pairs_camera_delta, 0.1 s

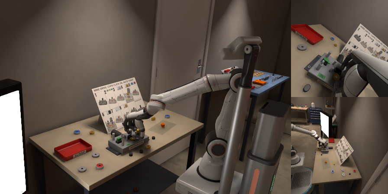R -74 228 1517, -10 92 37, -72 -33 61, 26, tips 24 33 154, 23 99 157, 9 61 105, -14 58 92, -30 55 83. Base. Camera 794, 6 -94 -34

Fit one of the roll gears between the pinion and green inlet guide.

position x=-8 y=-20 z=-24 rotation rx=-0.5 ry=+4.4 rz=+1.1 grip=+1 thumb thumb_x=+0 thumb_y=+0 thumb_z=+0 index index_x=+0 index_y=+0 index_z=+0 middle middle_x=+0 middle_y=+0 middle_z=+0 ring ring_x=+0 ring_y=+0 ring_z=+2 little little_x=+0 little_y=+1 little_z=+1
